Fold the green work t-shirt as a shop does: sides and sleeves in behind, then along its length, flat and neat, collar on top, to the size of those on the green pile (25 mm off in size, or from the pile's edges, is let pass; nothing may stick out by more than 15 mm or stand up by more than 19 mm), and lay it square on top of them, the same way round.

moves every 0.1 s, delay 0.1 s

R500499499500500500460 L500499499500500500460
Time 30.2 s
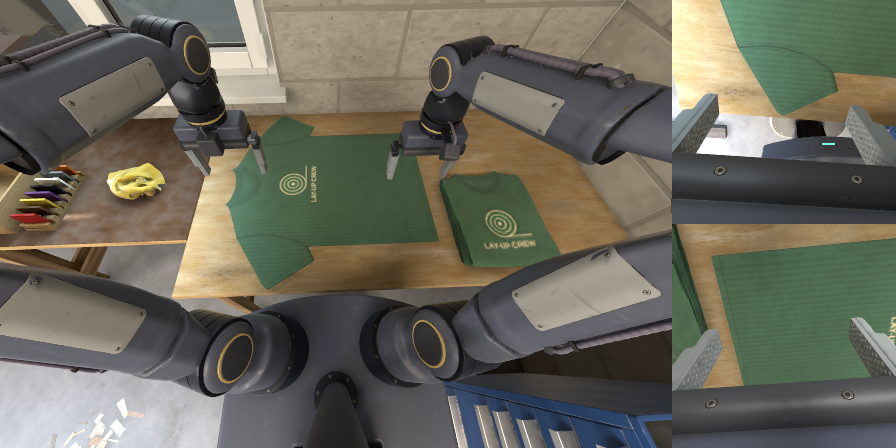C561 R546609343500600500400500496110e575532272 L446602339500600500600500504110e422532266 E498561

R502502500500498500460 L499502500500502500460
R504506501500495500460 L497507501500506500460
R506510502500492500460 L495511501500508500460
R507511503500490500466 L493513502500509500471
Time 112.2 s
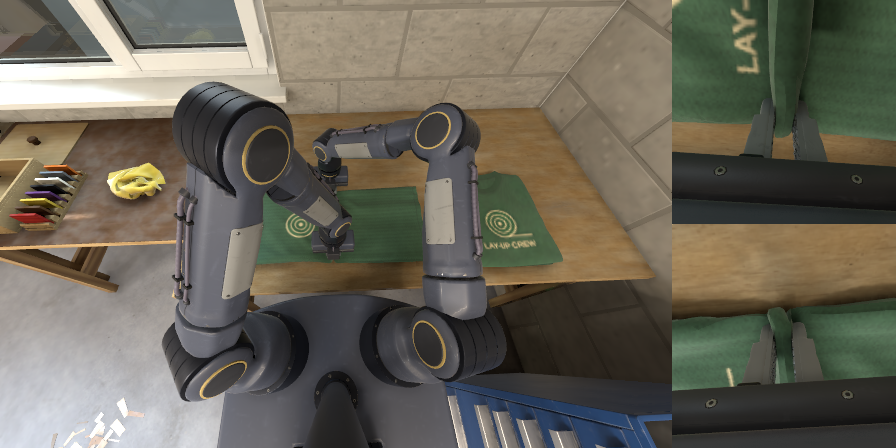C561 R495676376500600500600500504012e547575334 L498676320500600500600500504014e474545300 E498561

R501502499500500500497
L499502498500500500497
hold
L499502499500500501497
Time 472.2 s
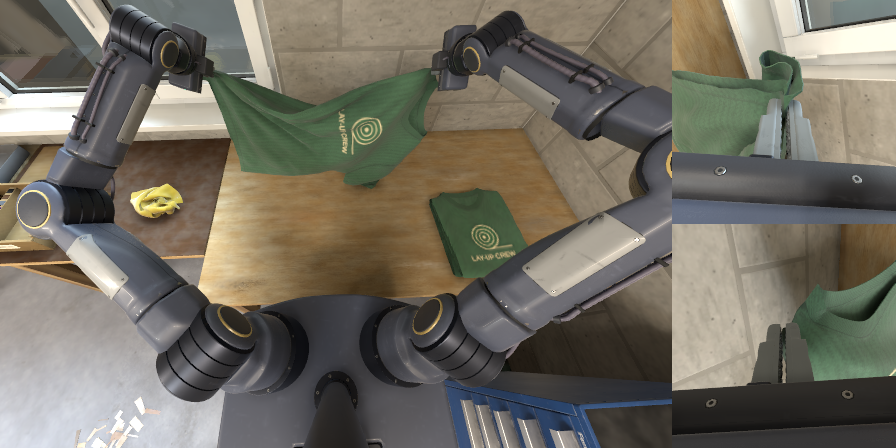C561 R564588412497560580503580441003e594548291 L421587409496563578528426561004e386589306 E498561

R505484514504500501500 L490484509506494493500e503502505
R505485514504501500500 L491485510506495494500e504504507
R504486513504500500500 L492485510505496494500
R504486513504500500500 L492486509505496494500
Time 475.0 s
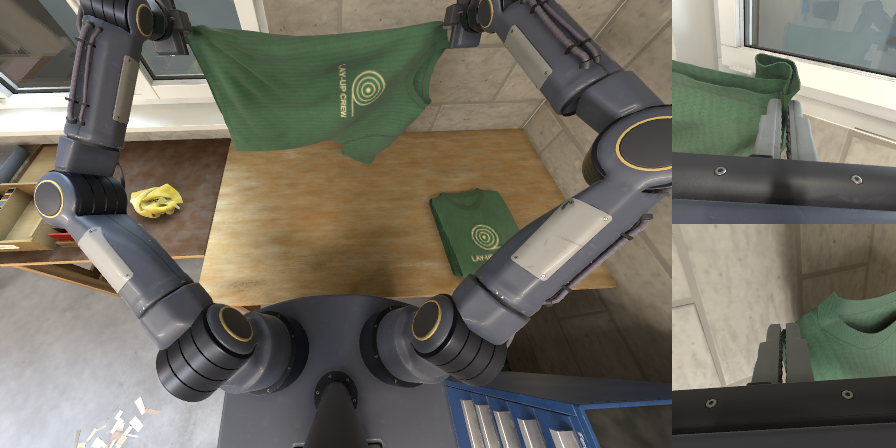C561 R568571430496547588503588453003e593555303 L413571423496547588498412547004e391588311 E498561

hold
hold
hold
hold
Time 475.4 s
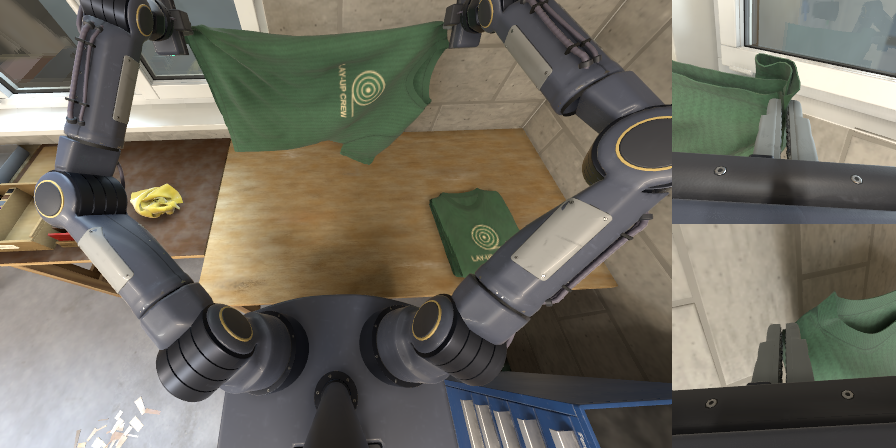C561 R568571430496547588503588453003e593555303 L413571423496547588498412547004e391588311 E498561

hold
hold
R500500506502500501500 L498499506501500500500
R499502512503500501500 L496500513503500500500
R499504513503500500500e498511514 L496502513
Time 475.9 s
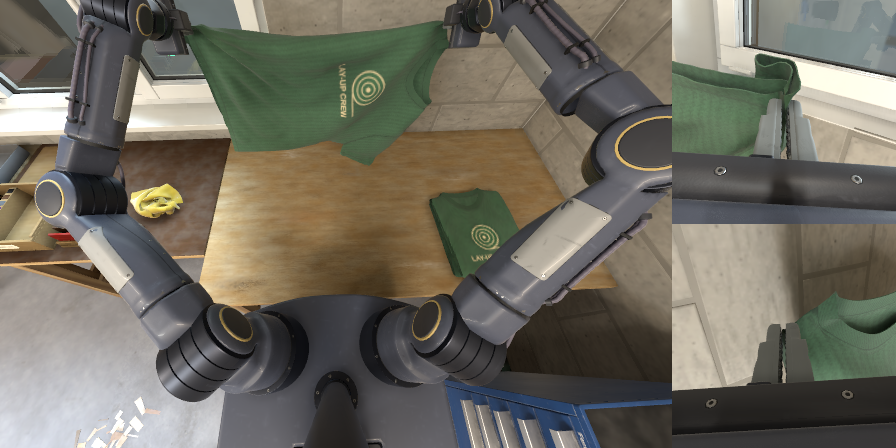C561 R568571431496546588502589454003e593556304 L412571424496546589498411546004e391588312 E498561

R500504509 L496504508502500501500
R501507501 L497507500501500500500
R501510494499501500500 L497511494499500500500e495510499
R501515488498501500500 L497515489498500500500
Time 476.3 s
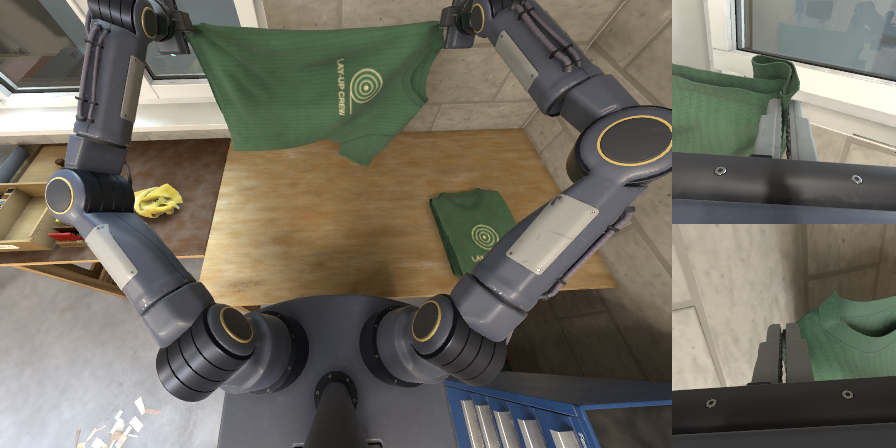C561 R568574435496544590502590456003e592558307 L411573428496544590498410544004e392589312 E498561

R501519485497500500500 L498518486497499500500
R501521483496500500500 L499520483496499500500
R501519483496500500500 L500520482496500499500
R501520482496500500500 L500521482496500499500
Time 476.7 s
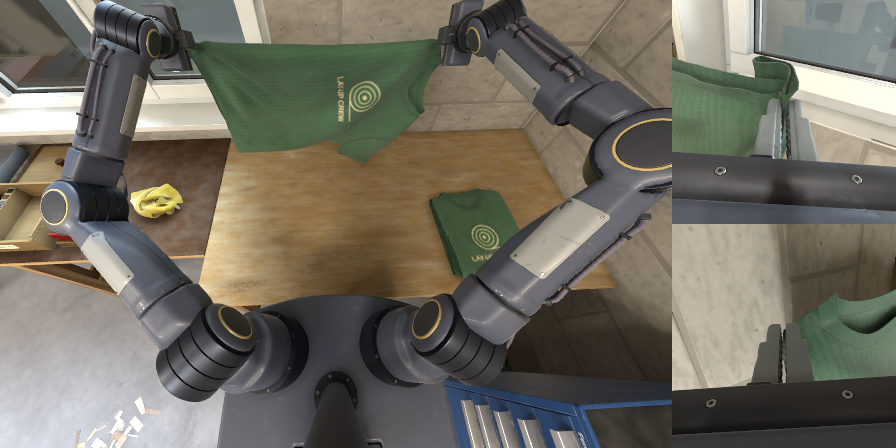C561 R568581430497548588502588452003e594556303 L410580424495547588498412547004e387593309 E498561

R502519481497500500500 L500520482497500500500e490512492
R502520480497500500500 L501520480497500500500
R502520479497500499500e505497489 L500519479497500500500
R501520478497500499500e504497489 L500519478497500500500
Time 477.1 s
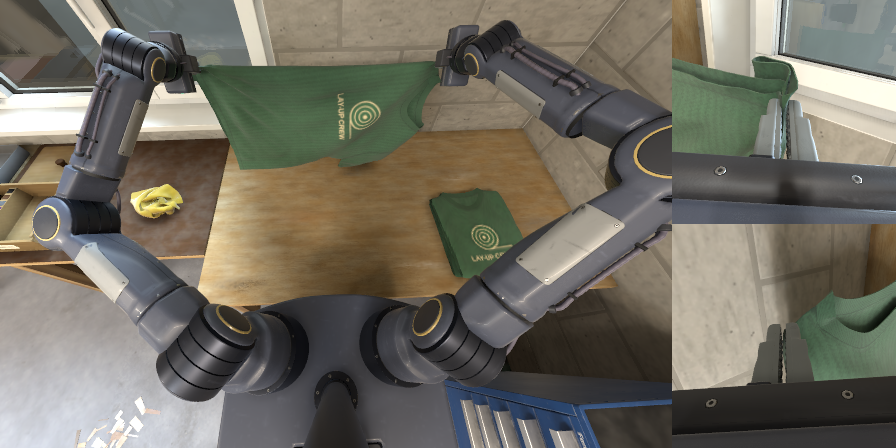C561 R569591422496553585502585447003e596553297 L410591415496552585498415552004e382598304 E498561

R501520477497500500500 L500520477497500499500
R502520475 L501521475497500500500
R502521474497500500500 L501521474497500500500
R501521474497500500500 L501521474497500500500
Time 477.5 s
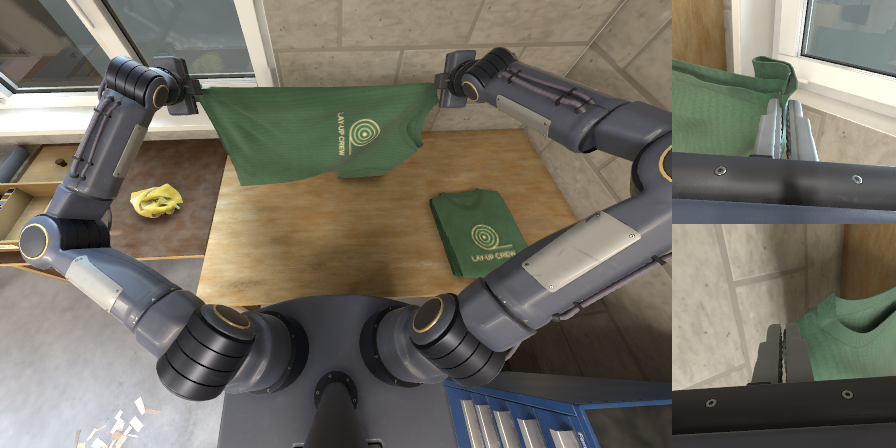C561 R569600412497556583503583444003e597550291 L410600405496556583498417556004e376602297 E498561

R502522474497500500500 L500522474497500500500e490513483
R502522474497500500500 L501523474497500499500e491515484
R502523473497500500500 L501523474497499499500e492512484
R502524473496500500500 L501523473496499500500e492511483
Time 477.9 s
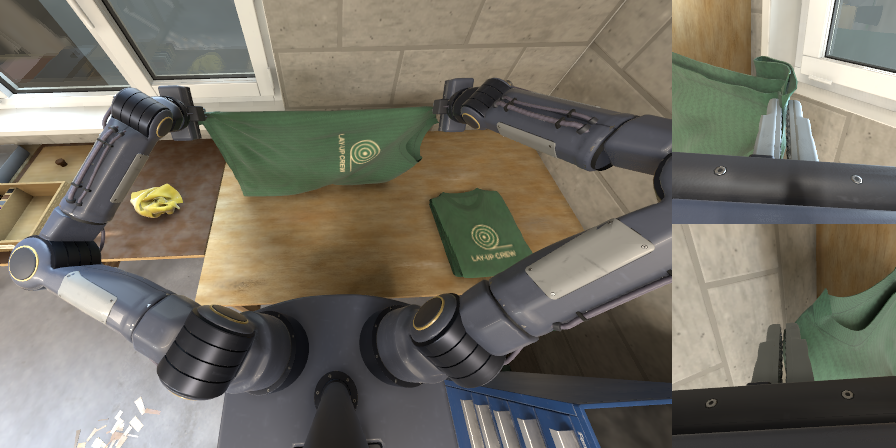C561 R570610401497560580503580440003e596546285 L411610394497559580498420559004e372608289 E498561

R502525473496500500500 L501524473496500500500e492510482
R502524474497500500500e498499495 L501524474496500500500e493510481
R502525473496500499500e499496495 L501525474496500500500e494511482
R502525472496500499500 L502525473496500500500e495512480
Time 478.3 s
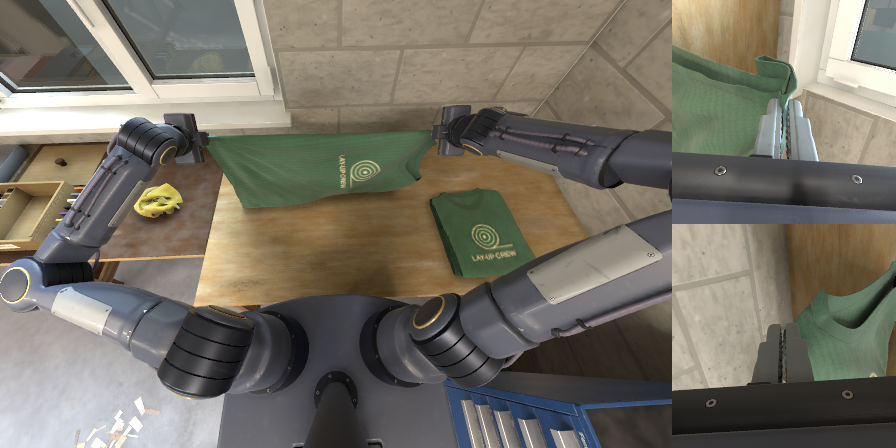C561 R570619391497563577503577437003e594544281 L411619385496563578497422563004e368612281 E498561

R502525473496500500500 L501525473496500500500
R502526472496500500500 L501526472496500500500
R501525473496501500500 L501524473496500500500
R501526473496501500500 L502525473496500500500
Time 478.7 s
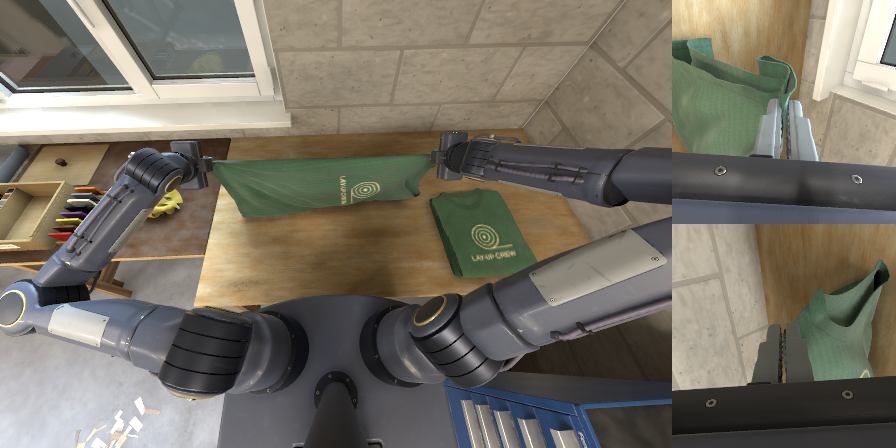C561 R571632378497568573504573432003e595543278 L412632371496568573497427568004e366617272 E498561

R502526473496500500500 L502525473495500499500
R502525473496500500500 L501525473495500499500e500512481
R502525473495500500500 L501525473495500500500e501513482
R502526472495500499500 L501526473495499500500
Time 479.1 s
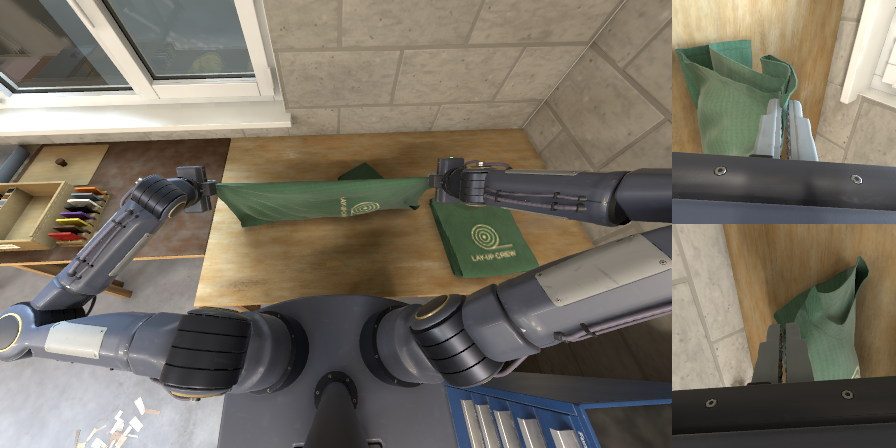C561 R571644367497573569503569428003e600547277 L412643360497573569497431572004e365622262 E498561

R502525473495500499500 L501525474495499500500
R502525474494500500500 L502525474494500500500
R502525474494500500500 L502524473494500500500
R502524474495500500500 L501524474494500500500
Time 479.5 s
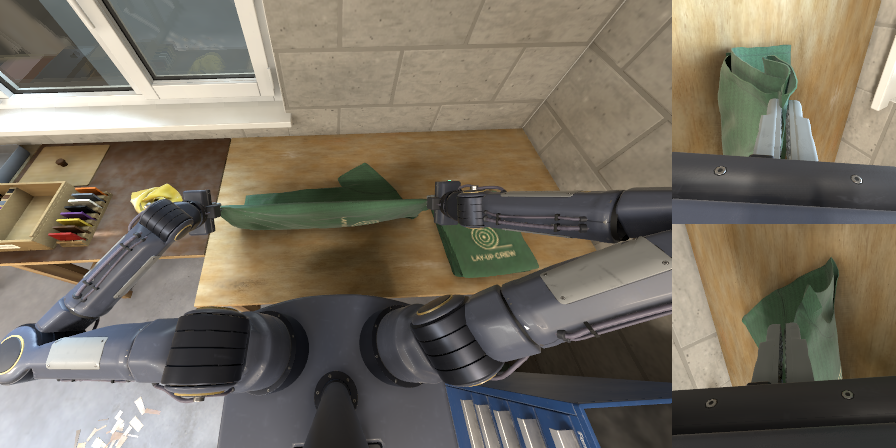C561 R572655356497578563503563422003e605551277 L413655349497578563497437578004e365627254 E498561

R501524473494500500500 L501524474494500500500
R502524474494500499500 L501524474494500500500e504509481
R502523476494500499500 L501522476494500499500e504509482
R502523475494500500500 L501522476494500499500e505507483
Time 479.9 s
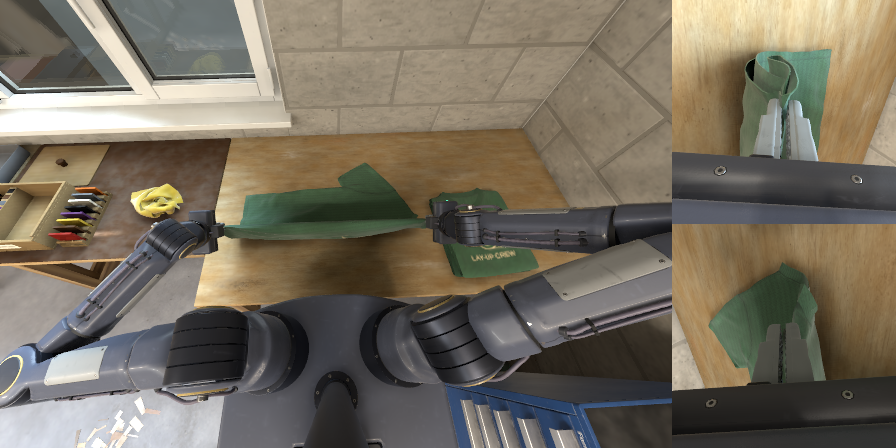C561 R572666345498583556504556417003e611558278 L413666338497583556497444583004e367630245 E498561

R502522476494500500500 L501522477494500500500
R501522477493500499500 L501522477493500500500
R501521478493500499500 L500521478493500500500
R501521478493500500500 L500521479493500500500
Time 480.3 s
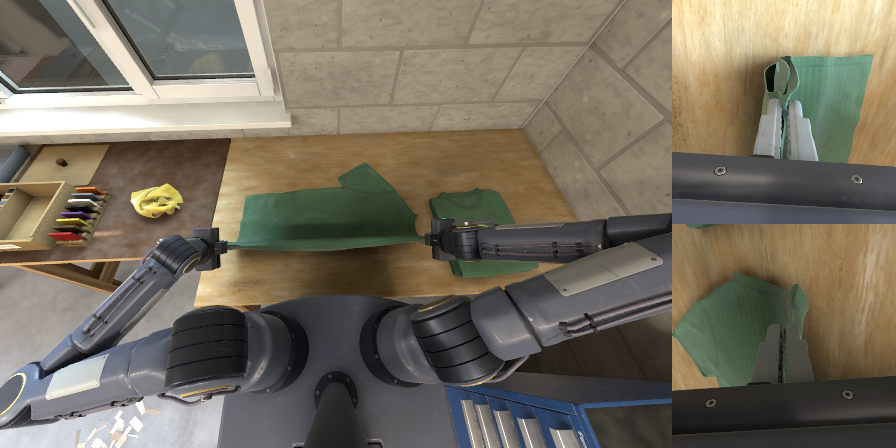C561 R573676335498588548504548412003e616564280 L413676328498588548496452588004e368633237 E498561

R502520479493501500500 L501520479493500500500
R501519480493500499500 L501519479493500500500
R501518481493500499500 L501518480493499500500
R501518481493500500500 L501518482493499500500
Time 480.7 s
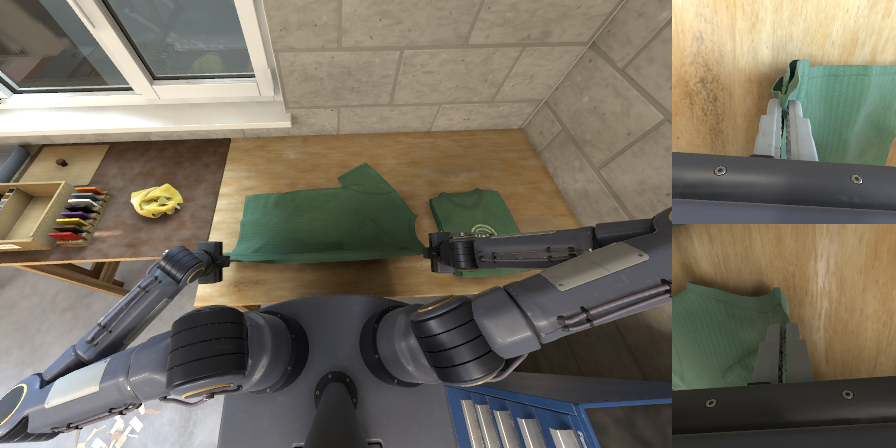C561 R573684327498592540504540408003e619571282 L414684320498592540496460592004e370633232 E498561

R502518482493500500500 L501518482493500499500e504504495
R502516484493500499500 L500516483493500499500e504504496
R501515484493500499500 L500515484493500500500
R501514485493500499500 L500514485493500500500
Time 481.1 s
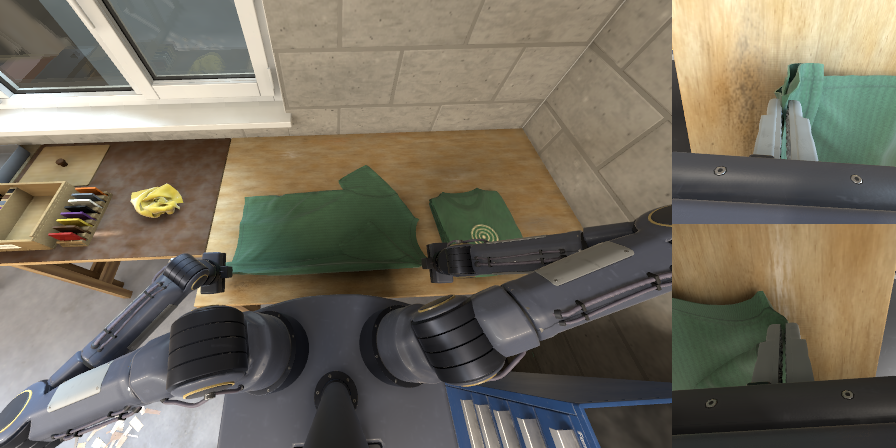C561 R574693318499596529504529404003e621577285 L414693311499596529495471596004e371635229 E498561

R501513486493501500500 L500513486493500500500
R501512486494501500500 L500512487494500500500
R500511487494500500500 L501511488494500500500
R501510489494500499500 L501510488494500500500
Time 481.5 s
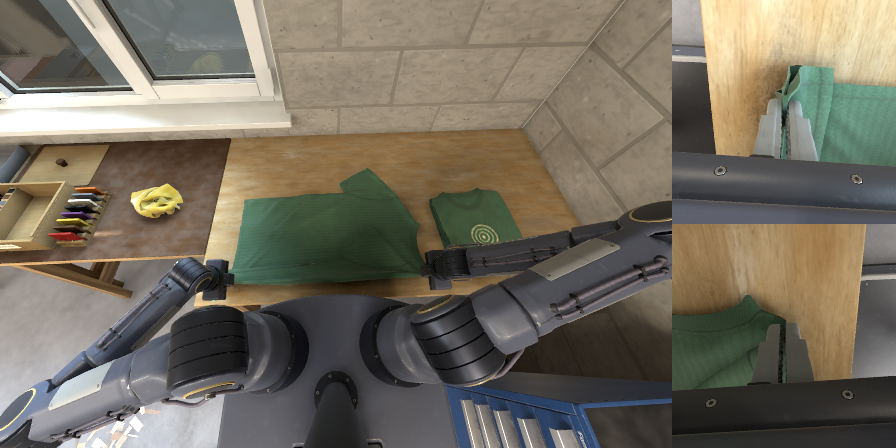C561 R574699312499598519504519402003e622581289 L414699305499598520496480598004e372636229 E498561

R501508491495500499500 L500508491495500500500
R500504494 L500505494
R500501497499500500500
hold
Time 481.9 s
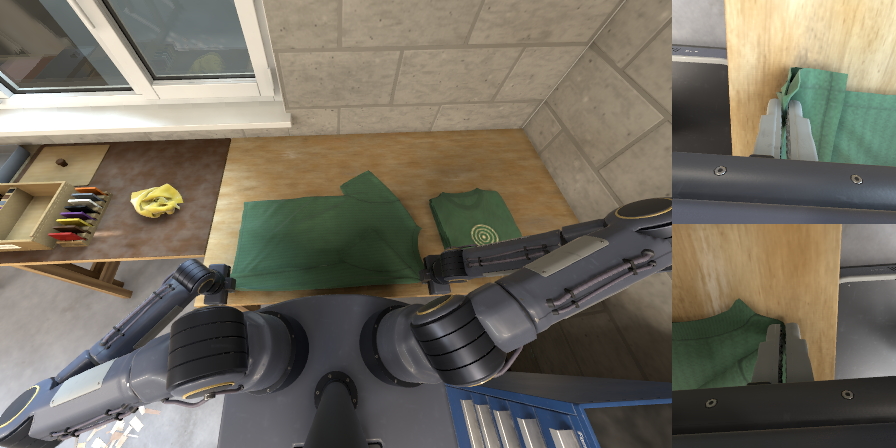C561 R574703308500599513504513401003e622583292 L414703302499599513496487599004e371636230 E498561

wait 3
R501500500 L500500500
hold
R500501500
R500500500
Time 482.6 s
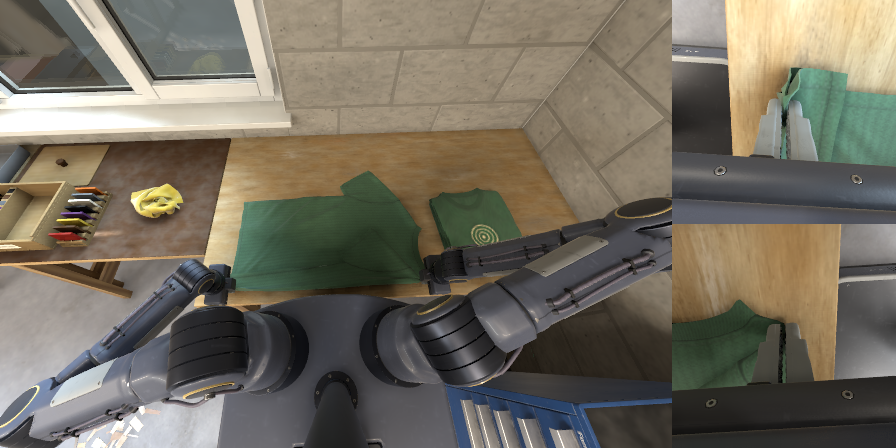C561 R574703308500599512504512401003e621583292 L414703302499599513496487599004e371636230 E498561

hold
hold
R500500499
R500500499500500500537 L500500500499500500535
hold
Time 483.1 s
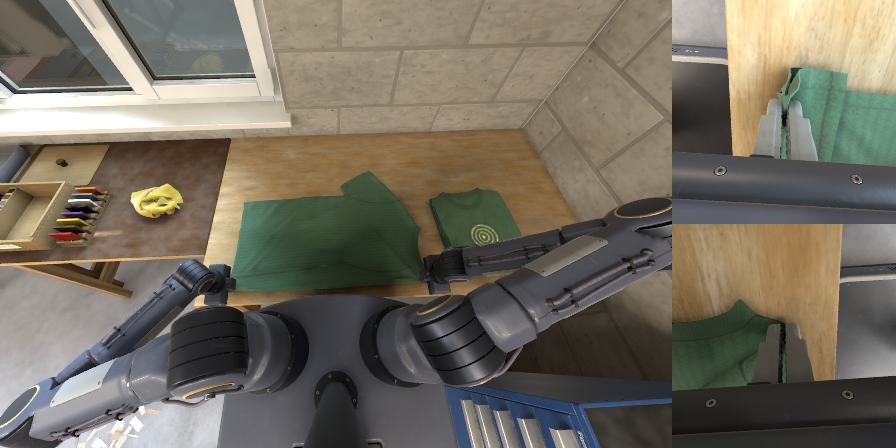C561 R574703309500599512504512401003e621583292 L414703302499599513496487599004e371636230 E498561

hold
L500500499
hold
hold
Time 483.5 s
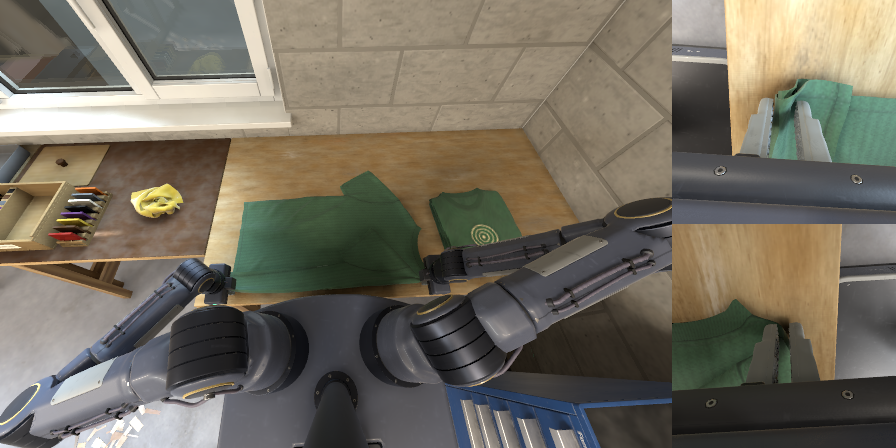C561 R574703308500599512504512401016e621583292 L414703302499599512496488599025e371636231 E498561

hold
hold
L500499499
R500499498 L500499498
R500497497 L500498497
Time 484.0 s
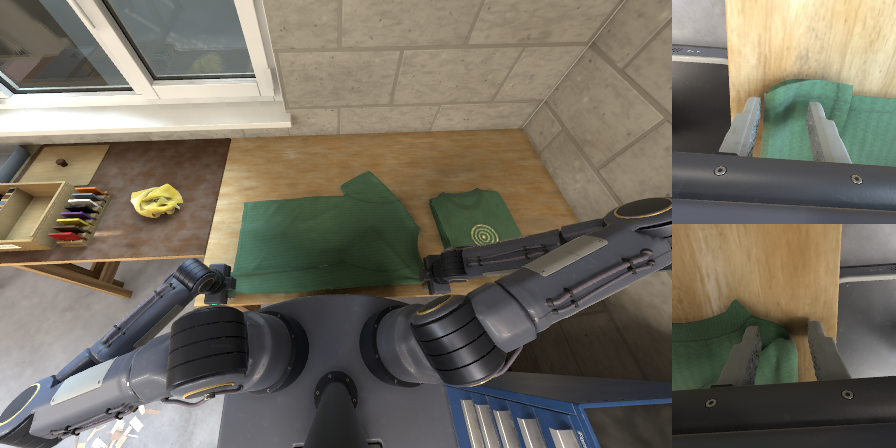C561 R574703308500599512504512401040e621583292 L414703302499599512496488599039e371636231 E498561

R500495497 L500496496
R500492498 L500492496
R500488498 L500487497
R500483499 L500482498e498492499
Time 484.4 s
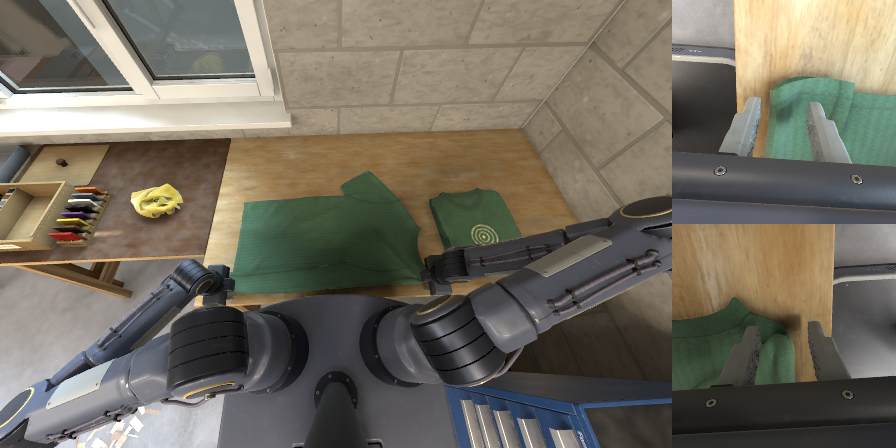C561 R574701308500599512504512401040e621581291 L414700300499599512496488599039e371634229 E498561

R500480500 L501480500
R500479505499500500500 L500480505
R500479513499501500500 L501481514499501500500
R499479521499502500500 L502481521499502500500
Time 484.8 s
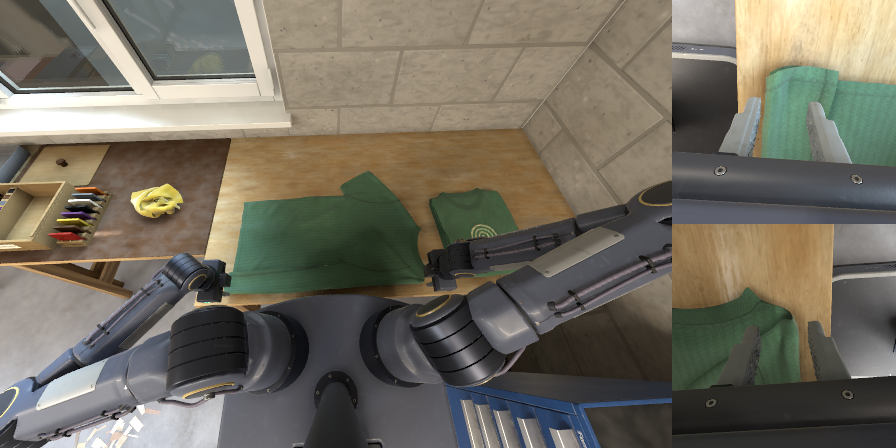C561 R574692309500599512504512401040e615569290 L415692302499599512496488599039e369630231 E498561

R499477526498502500500 L503479526499503500500
R499477530499502500500 L503480529499503500500e493494539
R498480534499503500500 L505483532499503500500e495495542
R498486536498503501500 L507488535499503500500e498497545
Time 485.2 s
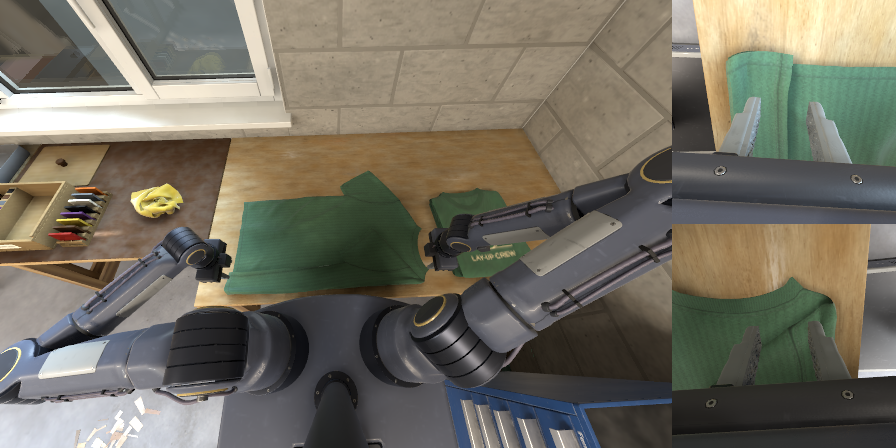C561 R574682321501599510501510401040e603556292 L416683314499599510500490599039e366626246 E498561

R499491540498503501500 L508494538498503500500e501500547
R500494543499503501500 L509499541498503500500e505503549
R501495544499503500500 L510500542499503500500e507502546
R503496546499504500500 L512500543499503500500e511502547
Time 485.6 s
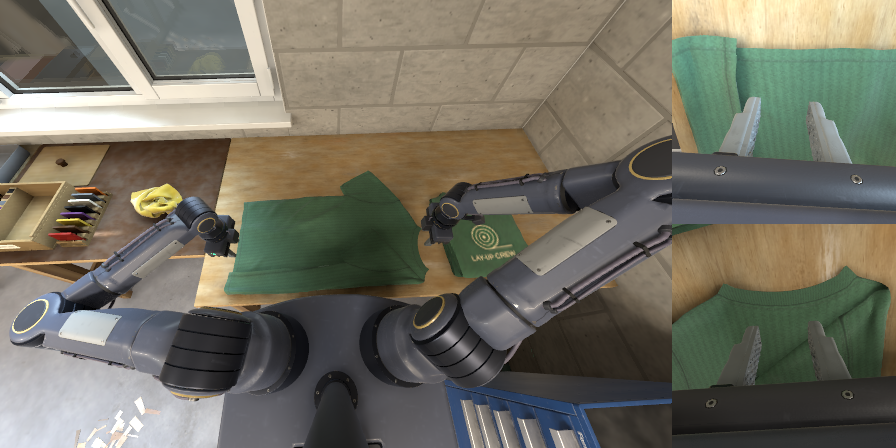C561 R573678340500600507496507400040e602557296 L420681331500600507504493600039e366626267 E498561

R505496547498504500500 L513500543499503500500e514502546
R506497548498503500500 L515500543499503501500e517502546
R507497550499503500500 L516500544499503501500e520501545
R509497550499503500500 L517500544499503500500e522501542
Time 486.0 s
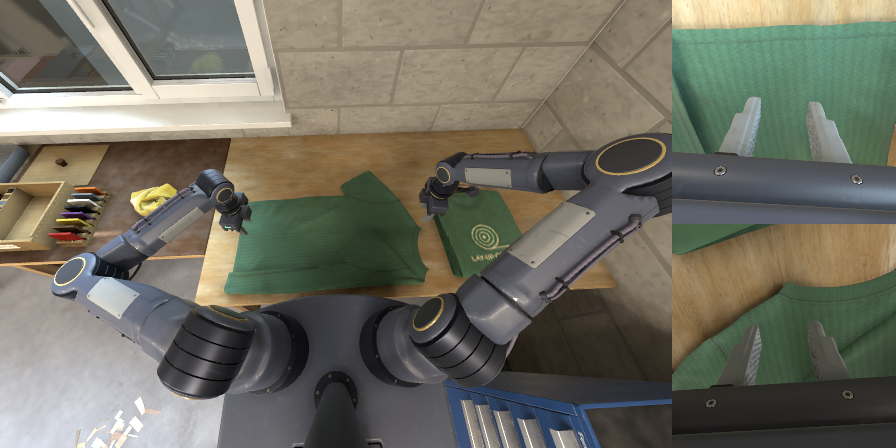C561 R575677361500600504491504400040e603566304 L426681350500600505509495599039e372627287 E498561

R510498549499503500500 L518501544499503500500e525501541
R509498547500503500500 L518501541499503500500e526499538
R510498546500503500500 L518501540499503500500e527498535
R510498544499503500500 L517501537e528499532
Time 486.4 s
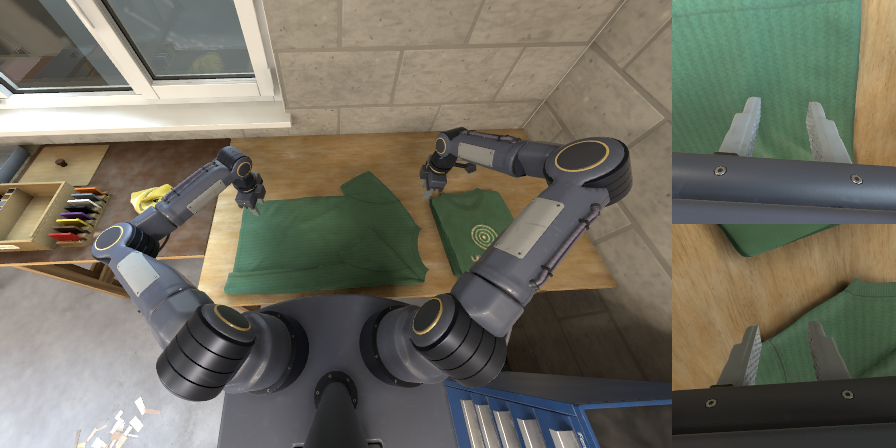C561 R579677382500600502486502401040e601577315 L433682369500600502514498599039e383627305 E498561

R510499541 L517502534500502500500e529499530
R510499537500502499500 L516502531500503500500e528499526
R509499533500503499500 L514501527499503500500e527498523
R506498522 L510501518e520501515
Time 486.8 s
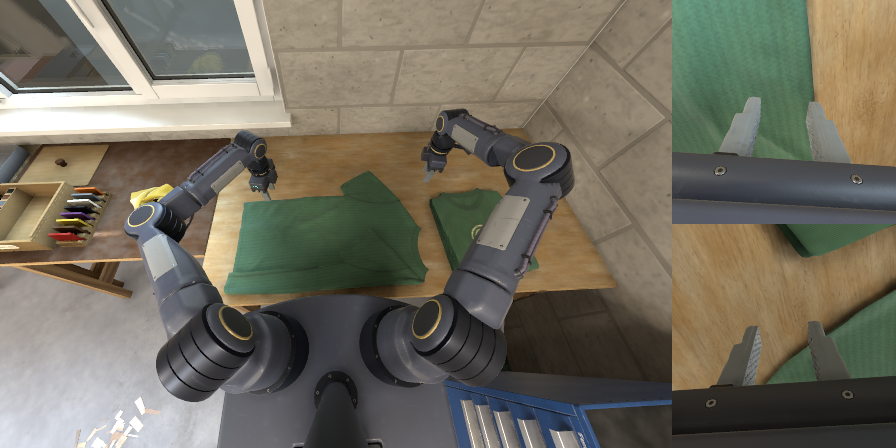C561 R584676399500600500483500401040e594589325 L441683384500600500517500598039e395626318 E498561

R503498510500501500500 L505500508e510501507
hold
hold
hold
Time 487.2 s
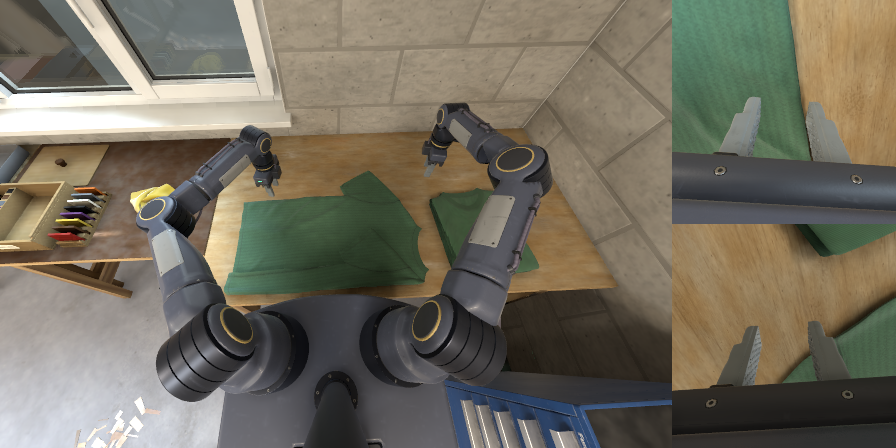C561 R585676404500600499482499402040e590594329 L443684388500600500518500598039e400626322 E498561

R500500499
hold
R499499498
R499499498
hold
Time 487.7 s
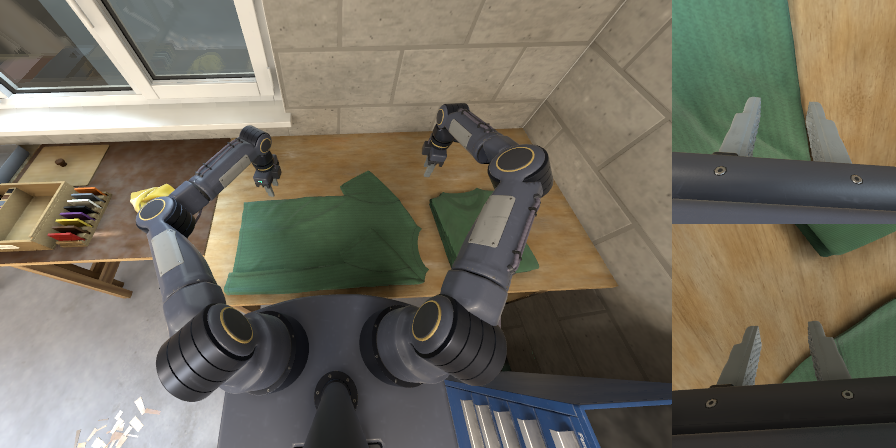C561 R585676404500600500482500402040e591594329 L443684388500600500518500598039e400626322 E498561

hold
B500502505
B502507519
B503515536
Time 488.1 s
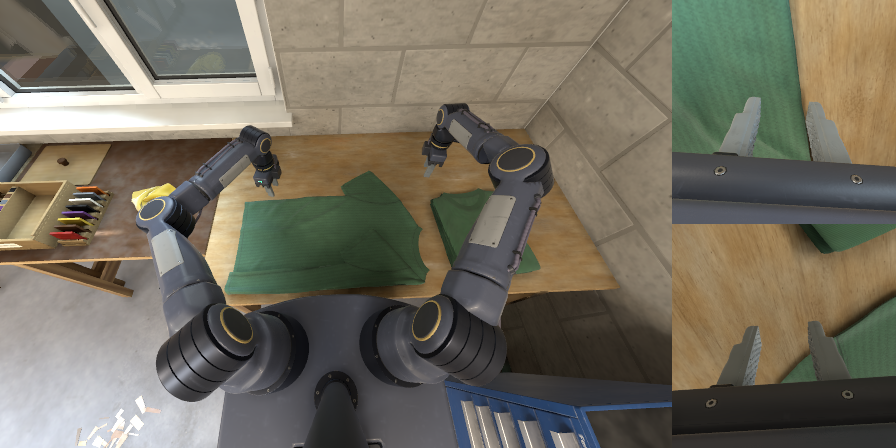C561 R585676404500600500482500402040e590594329 L442683388500600500518500598039e400626322 E498561

B504521550
B504524556
B504522554
B503518545
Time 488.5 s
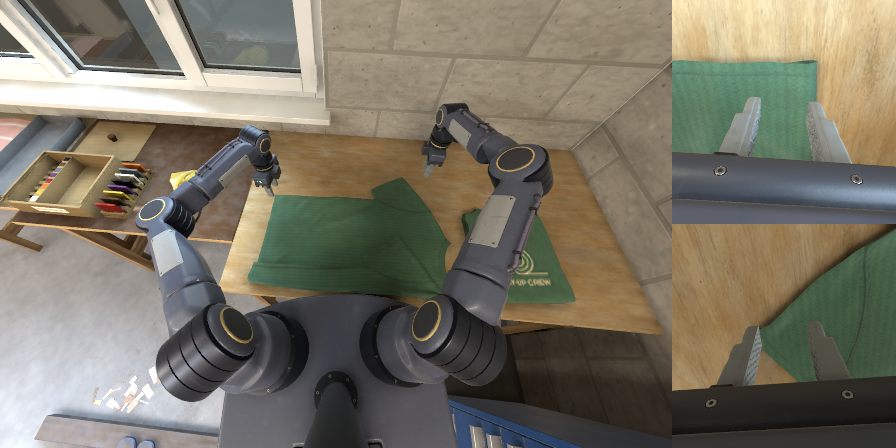C561 R585676404500600500482500402040e594594326 L442684388500600500518500598039e403626323 E498561

B502512529
B500505512
hold
hold
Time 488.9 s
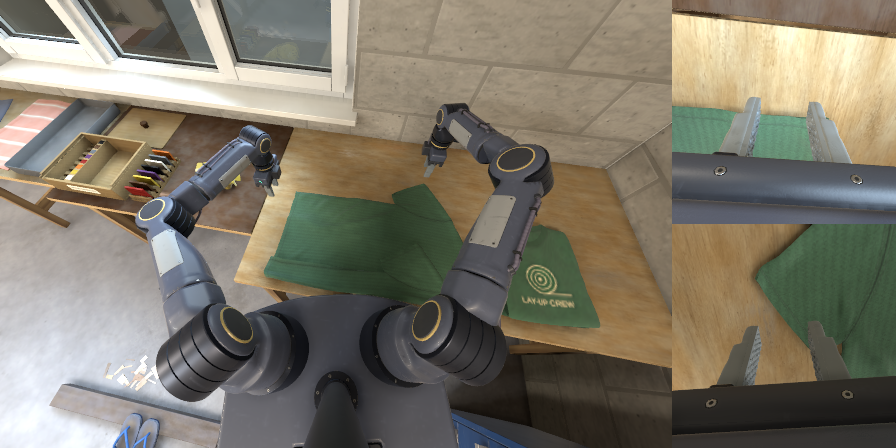C561 R585676403501600500482500402040e592594329 L443684388500600500518500598039e401626321 E498561

hold
hold
hold
hold
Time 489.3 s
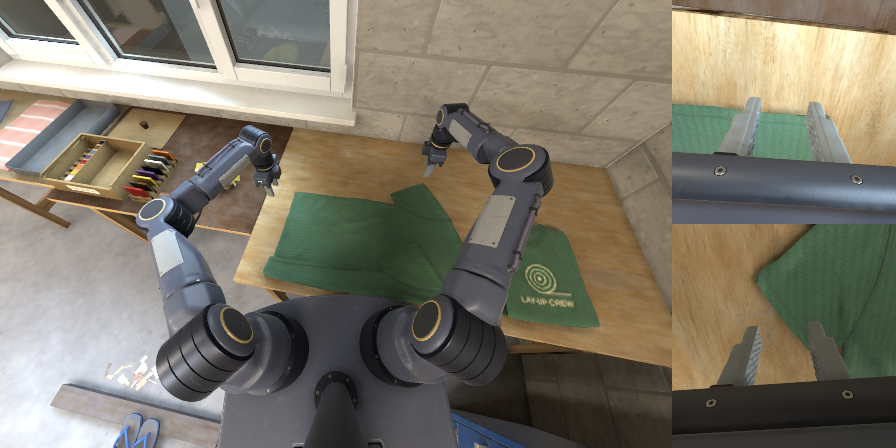C561 R585676404500600500482500402040e591594329 L443684388500600500518500598039e400626322 E498561

R502505500500500500496 L506501502500500500497
R503511501 L512504505
R504516502 L515507507
R505518502 L517509507
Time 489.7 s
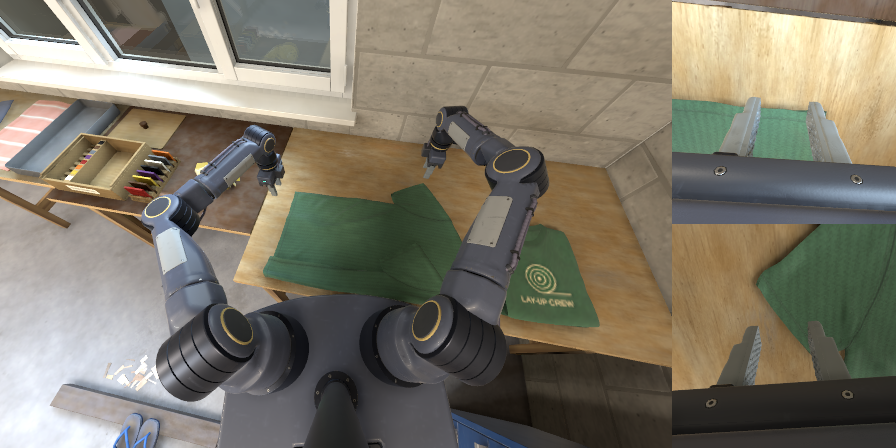C561 R586680404500600500482500402036e590596329 L446685390500600500518500598039e403626323 E498561

R505519502 L517512507
R505521501 L517513508
R505522501 L516514507e519510508
R504522501 L514515506
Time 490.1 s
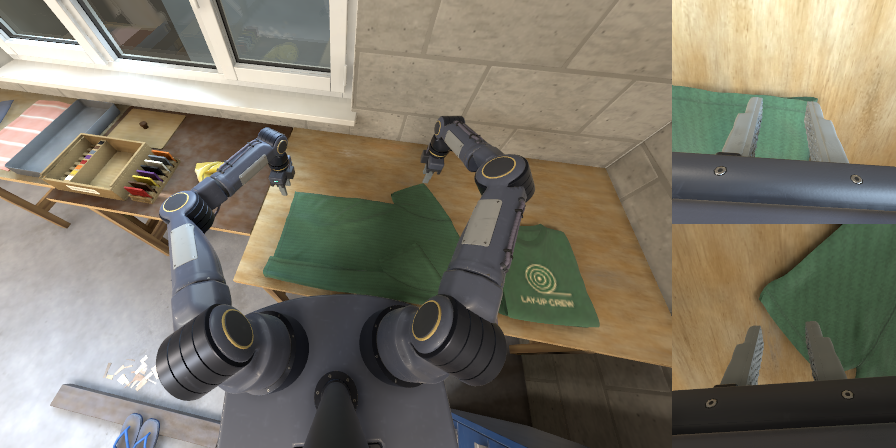C561 R588689406500600499482499402036e589603331 L453690393500600500518500598036e410627327 E498561

R503521501 L512517505
R502519501500501500500 L510517505501501500500
R501516500 L508516503
R501513499 L506512503
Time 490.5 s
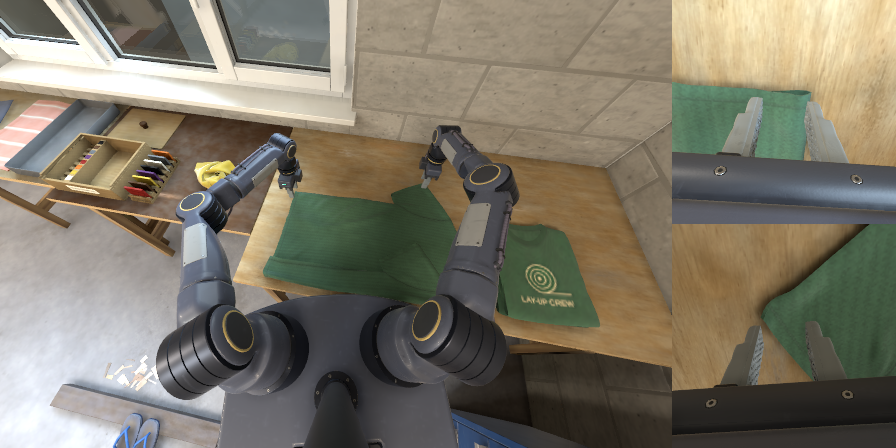C561 R589698406500600499481499402036e587611333 L459698396500600500519500598036e417631329 E498561

R500507499 L503508501
hold
hold
hold
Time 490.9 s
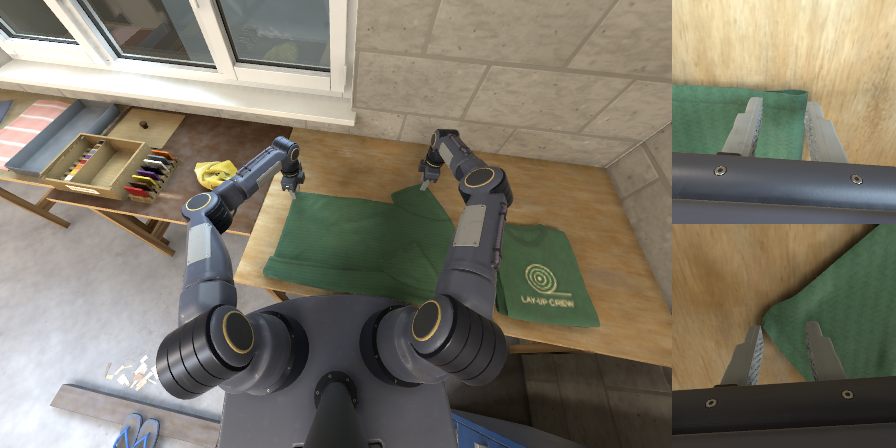C561 R590701407500600499481499402036e586614333 L460701397500600500519500598036e419633330 E498561

hold
hold
L499498498
R499498499
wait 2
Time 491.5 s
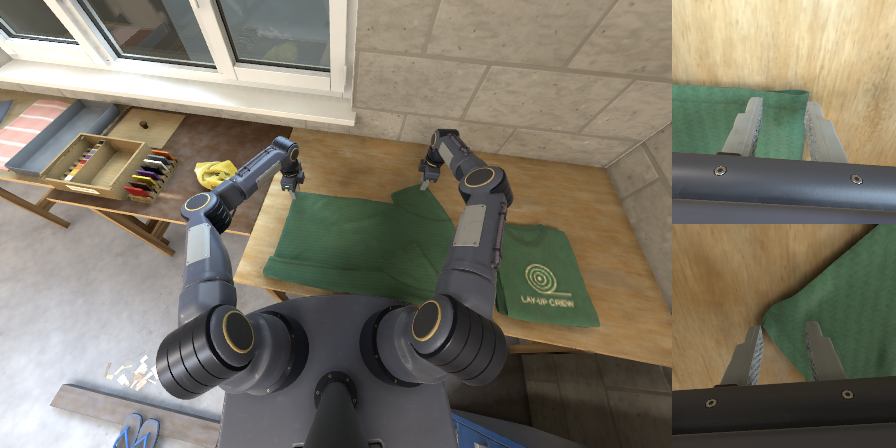C561 R589701407500600499481499402036e586614333 L460701396500600500519500598036e419632330 E498561

R500498498
hold
R500502498 L500502499
R499507497 L500507498
R499510496 L500510497
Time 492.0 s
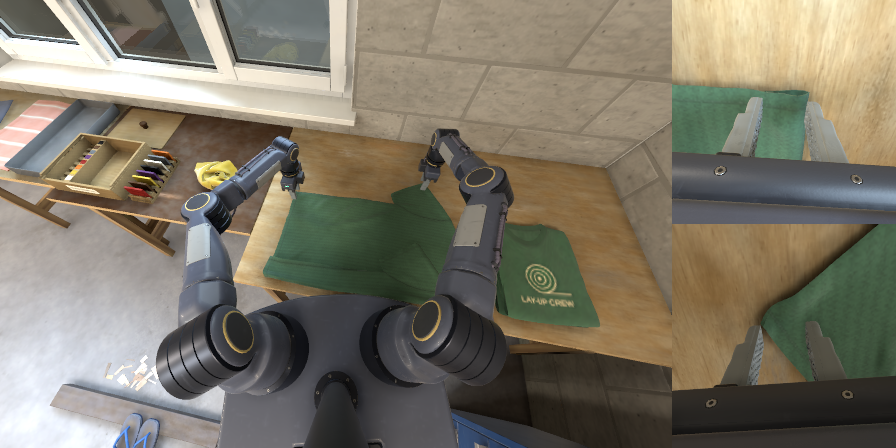C561 R590701407500600499481499402036e586614333 L460701396500600500519500598036e419633330 E498561

R499508496 L500509498
R499506497 L500506498e504508499
R499503498 L500503499
R499501499 L499502499
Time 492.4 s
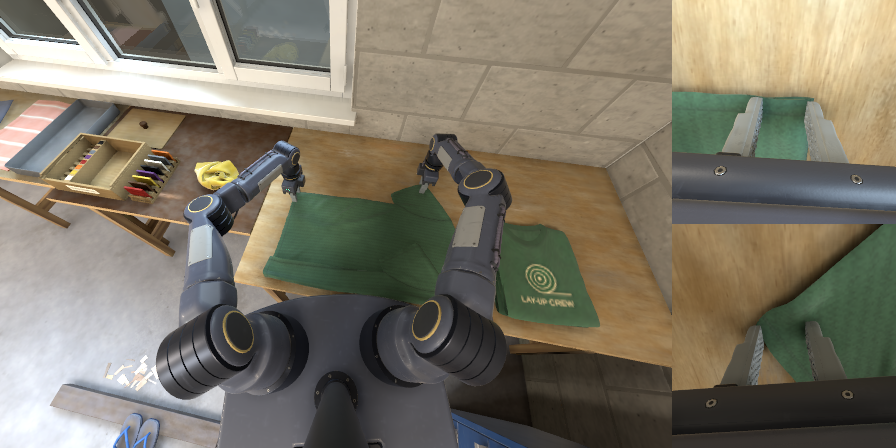C561 R589705406500600499481499402036e586616333 L460705396500600500519500598036e419635329 E498561

hold
hold
R499501498500500500497 L500501499500500500497
hold
hold
